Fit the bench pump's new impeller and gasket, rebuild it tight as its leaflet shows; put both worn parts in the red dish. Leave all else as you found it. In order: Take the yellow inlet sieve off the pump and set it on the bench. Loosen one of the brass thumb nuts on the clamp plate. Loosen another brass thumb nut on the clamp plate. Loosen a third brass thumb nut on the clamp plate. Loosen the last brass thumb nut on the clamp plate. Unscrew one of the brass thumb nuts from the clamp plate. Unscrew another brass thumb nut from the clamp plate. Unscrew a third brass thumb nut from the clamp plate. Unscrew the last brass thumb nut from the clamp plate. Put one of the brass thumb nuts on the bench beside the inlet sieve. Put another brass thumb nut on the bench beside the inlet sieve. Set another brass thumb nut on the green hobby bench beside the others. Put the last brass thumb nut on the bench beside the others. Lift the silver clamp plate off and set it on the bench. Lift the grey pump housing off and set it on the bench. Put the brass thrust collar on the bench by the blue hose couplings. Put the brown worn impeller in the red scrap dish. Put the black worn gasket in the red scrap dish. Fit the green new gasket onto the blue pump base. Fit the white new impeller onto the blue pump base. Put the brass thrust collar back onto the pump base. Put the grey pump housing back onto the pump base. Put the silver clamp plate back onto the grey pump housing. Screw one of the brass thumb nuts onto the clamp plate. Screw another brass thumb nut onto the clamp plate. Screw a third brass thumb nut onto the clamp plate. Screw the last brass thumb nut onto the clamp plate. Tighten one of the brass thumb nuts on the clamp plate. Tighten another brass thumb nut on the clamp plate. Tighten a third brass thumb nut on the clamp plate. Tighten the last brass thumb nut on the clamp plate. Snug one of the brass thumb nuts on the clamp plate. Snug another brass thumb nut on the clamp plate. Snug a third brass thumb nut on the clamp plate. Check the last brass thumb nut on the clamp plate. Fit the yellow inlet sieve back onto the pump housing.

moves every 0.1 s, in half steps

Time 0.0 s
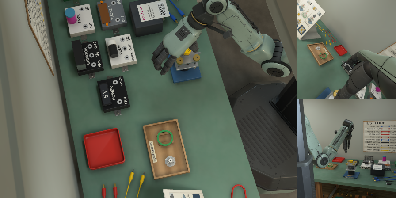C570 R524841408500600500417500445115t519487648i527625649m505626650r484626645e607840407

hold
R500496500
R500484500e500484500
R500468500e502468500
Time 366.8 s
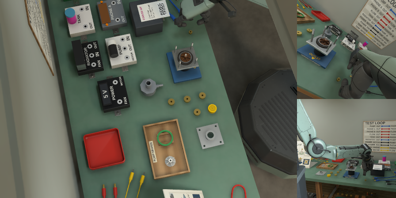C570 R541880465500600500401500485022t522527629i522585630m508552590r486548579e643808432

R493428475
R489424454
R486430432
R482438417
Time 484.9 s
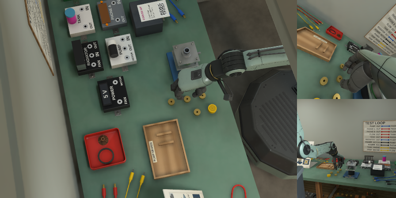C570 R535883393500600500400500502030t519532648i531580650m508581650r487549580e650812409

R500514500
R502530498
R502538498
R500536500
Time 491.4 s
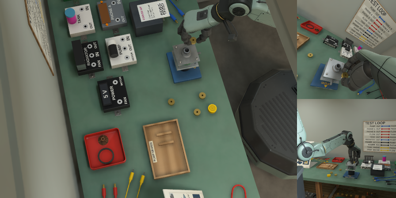C570 R539860437500600500400500510016t519538648i531572650m508573649r487551568e653812418

R500500500
hold
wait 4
R500500500
R500502498
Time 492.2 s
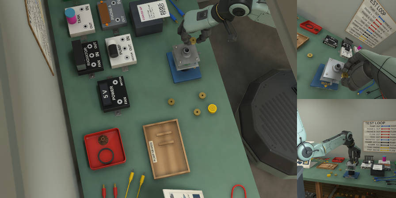C570 R539860437500600500401500511016t519538648i531572650m508573649r487551568e653812418

R500504498
R502506500
R502506500
R500506500
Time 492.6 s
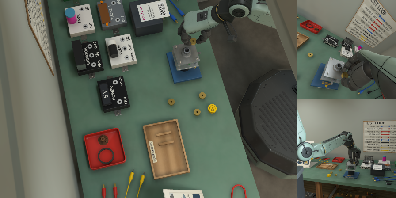C570 R539861437500600500401500511016t519538648i531572650m508573649r487551568e653813418

R500506500
R500504500
R500506500
R500506500
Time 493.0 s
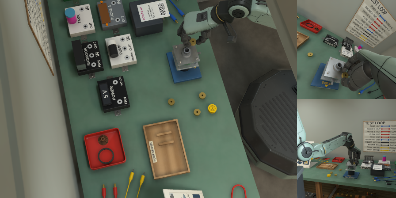C570 R539863437500600500401500511016t519538648i531572650m508573649r487551568e653813418

hold
R500500500502500502500
hold
R500500498500500500500
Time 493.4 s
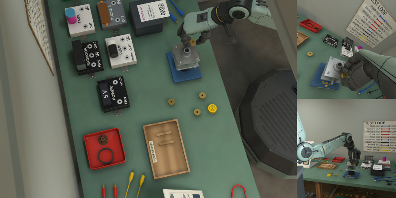C570 R539863437500600500401499511016t519538648i531572650m508573649r487551568e654813418

hold
R500500500
hold
R500502500
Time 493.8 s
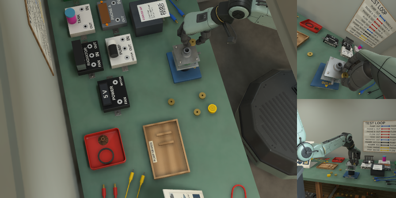C570 R539863437500600500401500511016t519538648i531572650m508573649r487551568e653813418

R500502500500502500500
R500500500500518500500
R500500498500534500500
R500500498500546500500t503512497r500501500
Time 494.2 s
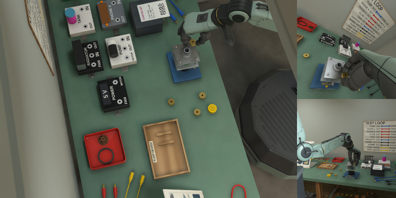C570 R539863437500600500403500524016t518538648i531572649m508574649r487551568e654813417

R500500498500554500500
R500500498500556500500
R500500498502556500500
R500500500502554500500
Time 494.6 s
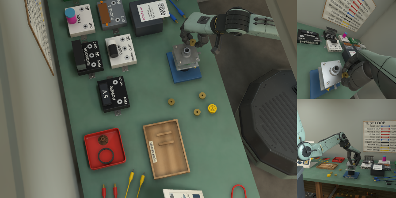C570 R539863437499600500421500562016t519538648i531572650m508574649r487552568e652812415

R500500500500554498500
R500500498500556498500
R498500498500556498500
R498500500500556498500
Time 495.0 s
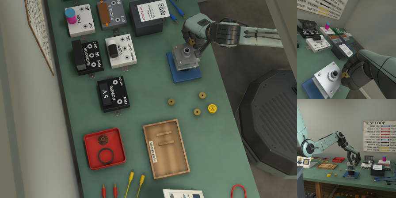C570 R539863437500600500454500589015t519539648i531572650m508574649r487552568e643810413

R498500500500554500500
R498500498500548500500
R500500500500540498500
R500500500500524498500
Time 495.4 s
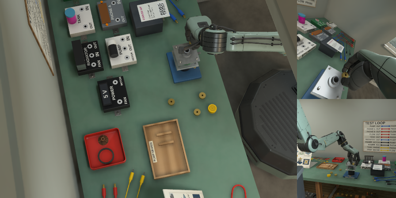C570 R539863437499600500490500599015t519538648i531572650m508574649r487552568e633806411

hold
hold
Rt503508498i499495499m500495499
Rt501503500i500498500m500498500
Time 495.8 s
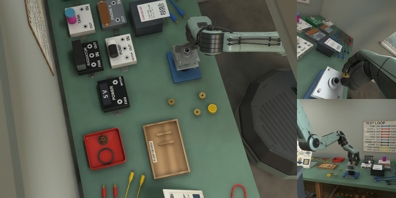C570 R539863437499600500493500600016t519538648i531572650m508574650r487552568e632806411

Rt499500500i500501500m500501500
Rt500499500
Rm500501499
R500500500t500499500i500501500m500501500
Rt500497500i500503500m500503500
Rt500495500i500507500m500506500r500499503
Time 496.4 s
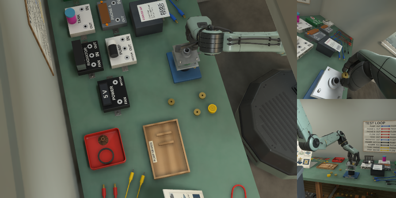C570 R539863437500600500493500600020t519536649i531574650m508576650r487552568e632806411

Rm500504500r500499506
Rr500499506
Rr500499507
Ri499500500r500499506
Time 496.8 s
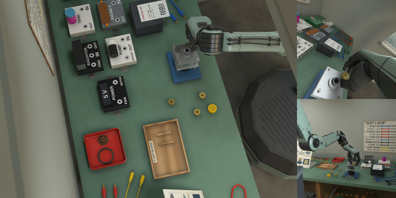C570 R539863437500600500493500600030t519532648i531581650m508580650r487550575e632806411

Rr500498505
hold
hold
R500480500
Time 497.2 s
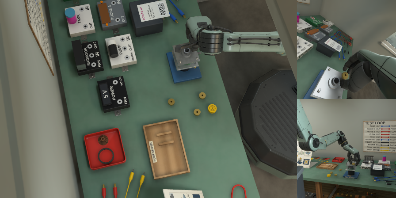C570 R539863437500600500493500600030t519531648i530581650m508580650r487548579e632806411

R500460498
R503448490500492500500
R506446478500482500500
R513458451500470500500
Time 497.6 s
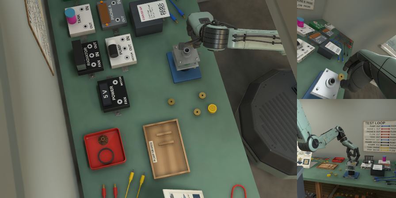C570 R539853434499600500486500599030t519531648i530581650m508580650r487548579e634806410

R521476426500460498500
R524496412500456498500
R524514408500454500500
R522532412500454500500
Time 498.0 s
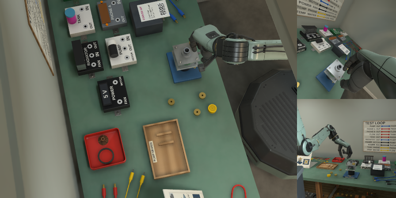C570 R544851416500600501455499589030t519531648i530581650m508580650r487548579e645810407

R521546420498454500500
R520560430498454500500
R515572441498454500500
R512578457498456500500
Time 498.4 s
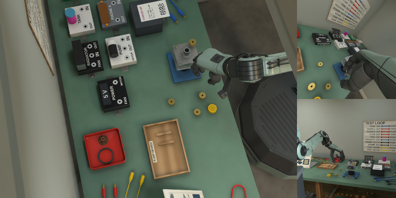C570 R548864400500600501427499568030t519531648i530581650m508580650r487548579e656813407

R509576473498462500500
R505568486498474502500
R503556494498488502500
R500544498
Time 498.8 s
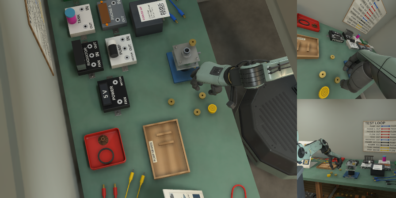C570 R550878396500600501414500552030t519531648i530581650m508580650r487548579e660814409

R500532500
R500518502
hold
hold
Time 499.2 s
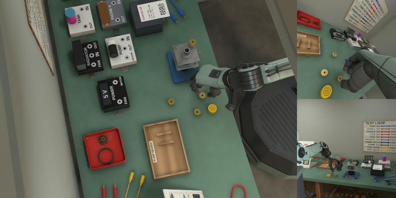C570 R550883396500600500415500552030t519531648i530581650m508580650r487548579e660814409

hold
hold
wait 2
R500516500500498500500
R500532500
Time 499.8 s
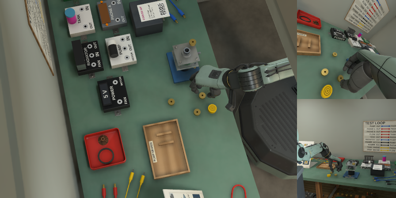C570 R550885396500600500414500551030t519531648i530581650m508580650r487548579e660814409

R500538500
R500536500
R502530500
R502520500
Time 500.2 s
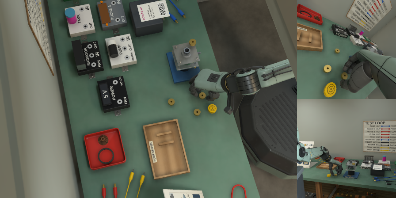C570 R550893396500600500414500551030t519531648i530581650m508580650r487548579e658814408

R500508500
R500502500
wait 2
Rt501501500i500499500m500499500
Rt501504500i500495500m500496500
hold
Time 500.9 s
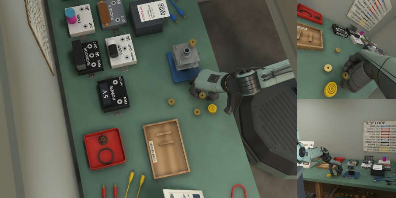C570 R550893396500600500414500551028t519532648i530579650m508579650r487548579e658813408

Rt500504500i500495500m500496500
Rt500504500i500495500m500496500
Ri500495500m500496500
Rt500504500i500495500m500496500
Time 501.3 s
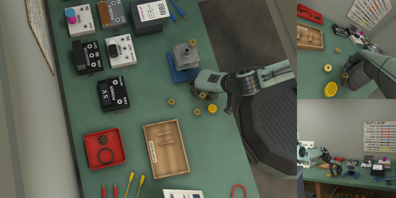C570 R550893396500600500414500551018t520536649i531573650m508574650r487548579e658813408

Rt500499500i500501500m500495500
Rt500503499i500498499m500499499
Rt501508498i499496499m500498499r500500498
Rt501511497i499494498m500498498r500500496
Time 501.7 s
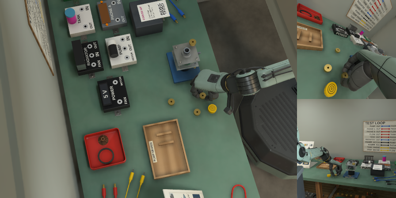C570 R550893396500600500414500551017t520536649i531572650m508572650r487548579e658813408

Rt501510498
Rm500496499r500500496
Rr500500497
Rm500496499r500500497
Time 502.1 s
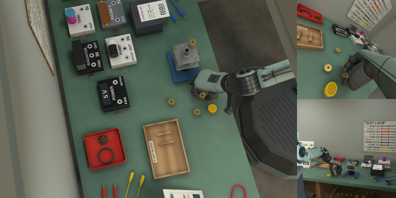C570 R550893396500600500414500551015t519538649i531572650m508572650r487548574e658813408

Rt501509497r500501497
Rt501510497i499494498m500496498r500501497
Rr500501497
Rr500501497
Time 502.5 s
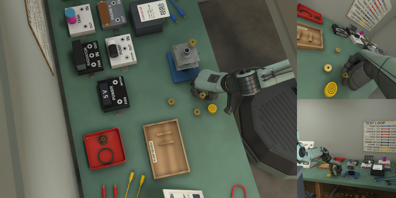C570 R550893396500600500414500551015t519538648i531572650m508572650r487549571e658813408

hold
hold
R500498500i499494499r500502499
R500496500
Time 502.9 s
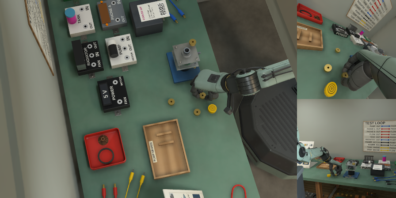C570 R550893396500600500414500551015t519538648i531572650m508572650r487551568e658813408

R500494500
R500492500
R500490500
R500486500
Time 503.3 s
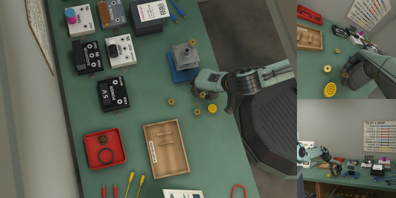C570 R550892396500600500414500551015t519538648i531572650m508572650r487552568e658814408

R500482500
R500478500
R500476500
R500478500
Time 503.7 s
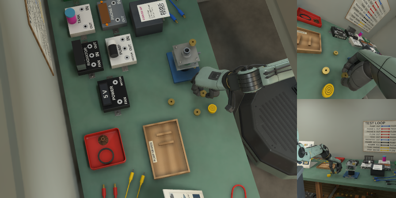C570 R550887396500600500414499551015t519538648i531572650m508572650r487552568e659814409

R500488500
hold
hold
hold
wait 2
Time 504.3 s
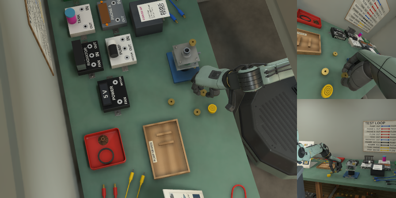C570 R550885396500600500414500551015t519538648i531572650m508572650r487552568e660814409

R500480500
R500460500
R500448500500498500500
R498442502500492500500
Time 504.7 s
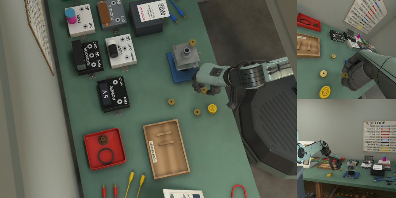C570 R550878396499600500414499551015t519538648i531572650m508572650r487552568e661814409

R491432507498478498500t502511497i499493497
R485424515500462498500m500495498
R476426526500454500500t502512497
R467432535500454500500
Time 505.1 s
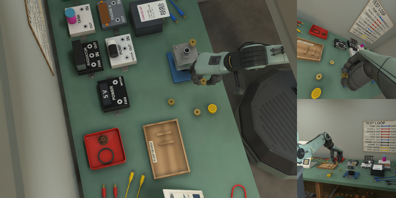C570 R546862400500600500404500527015t519538648i531571650m508572649r487552568e661814411

R458442544500456500500
R449454550500454500500
R445472555498454500500
R440490561500454500500
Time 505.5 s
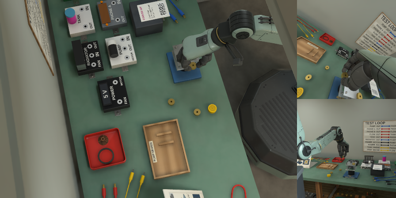C570 R536852410500600500400500492015t519538648i531572650m508572650r487552568e649812414

R449510554500458500500
R467528535500468500500
R484538517500482502500
R498534504
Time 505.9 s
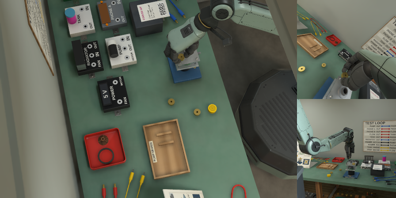C570 R527857419500600499405500468015t519538648i531572650m508572650r487552568e639808419

R502522498
hold
hold
hold
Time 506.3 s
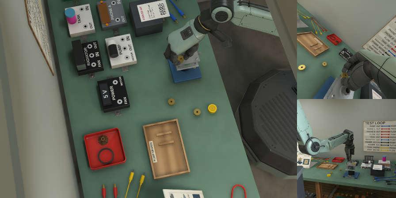C570 R527860419500600499405500468015t519538648i531572650m508572650r487552568e639809419

hold
hold
hold
R500502500
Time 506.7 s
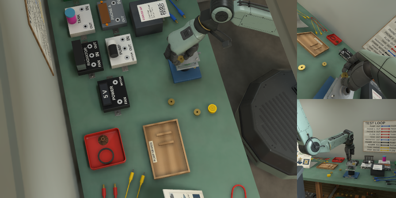C570 R527860419500600500405500468015t519538648i531572650m508572650r487552568e639809419

R500504500502500498500
R500504500
R500504500
R500504500
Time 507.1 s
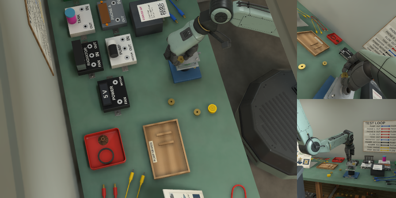C570 R527861419501600500405501468015t519538648i531572650m508572650r487552568e639808419

R500504500t503512497
R500506500
R500506500
R500506500
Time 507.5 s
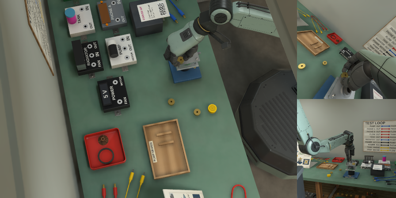C570 R527862419500600500405501468015t520538648i531572650m508572649r487552568e639808419

hold
R500502500
hold
hold
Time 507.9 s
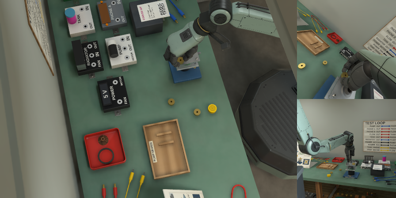C570 R527863419500600500405501468015t520538648i531572650m508572649r487552568e639808419

hold
hold
R502500498
R502502498
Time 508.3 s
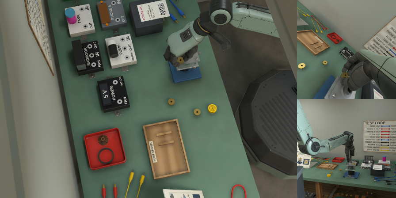C570 R527863419500600501405500468015t520538648i531572650m508572649r487552568e639808419

R500504500500502500500
R500502500500516500500
R500500498500534500500
R502500498500546500500
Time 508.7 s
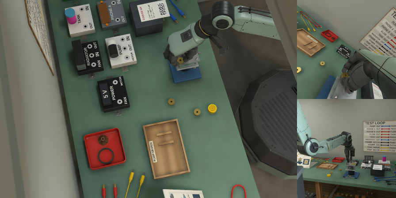C570 R527863419501600500401501485015t520538648i531572650m508572649r487552568e641809418

R502500498500554500500
R500500498500556500500
R500500498502556500500
R500500498502556500500
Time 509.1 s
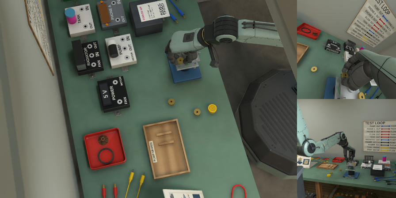C570 R527864419501600500404501527015t520538648i531572650m508572650r487552568e643810414

R500500498502556500500
R500500498502556500500
R500500498502556500500
R500500498500556500500
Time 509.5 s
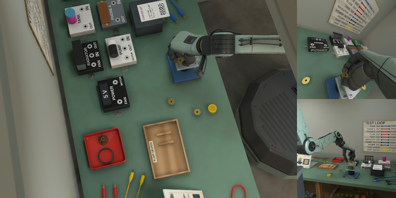C570 R527864419500600500424500565014t520538648i531572650m508572650r487552568e640809410

R500500500500554500500
R500498500502550498500
R498498498502542498500
R498500498500524498500
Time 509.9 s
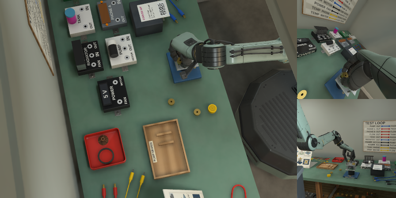C570 R527864418500600500450500587014t519538648i531572650m508572650r487552568e632806407

R500498500500508500500
R500498500
Rt503510498
Rt502507498i499495499m500496498
Rt501503500i500498500m500499500
Rt500500499i500501500m500501500
Rt500499500
Ri500501500m500501500
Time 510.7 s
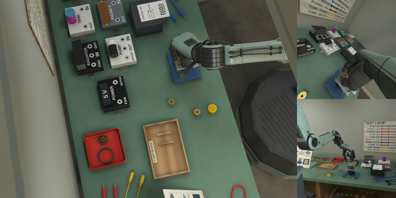C570 R527863419500600500452500587018t519536649i531573650m508574650r487552568e631805407

Rt500499500i500501500m500501500
Rt500497500i500503500m500503500
Rt500495500i500507500m500508500r500499503
Rm500508500r500499506
Rt500498500i499504500m500504500r500499506
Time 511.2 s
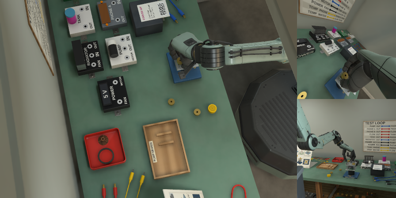C570 R527863419500600500452500587027t519533649i531578650m508579650r487551569e631805406

Rr500499506
Rr500498505
Rr500498505
hold
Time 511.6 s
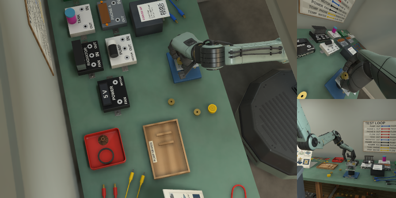C570 R527863419500600500452500587030t519532649i530580650m508581650r487549578e631805406

hold
Rr500500501
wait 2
R500482500
R500462498500498500500
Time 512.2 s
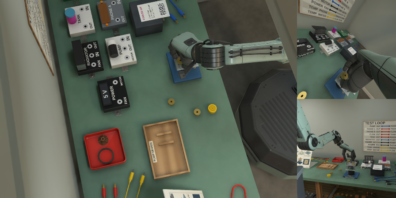C570 R527862419500600500452500587030t519532649i530580650m508581650r487548580e631805407

R499452492500490500500
R496456482500480498500
R490476459500464498500
R484502438500450500500
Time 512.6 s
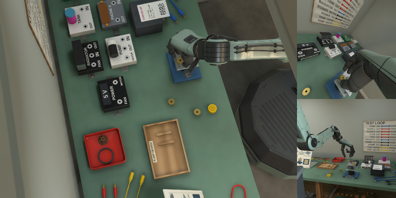C570 R526853414501600500438500578030t519532649i530580650m508581650r487548580e633806406

R482524432500442500500
R484536434498440500500
R487548441498440500500
R489558449498440502500
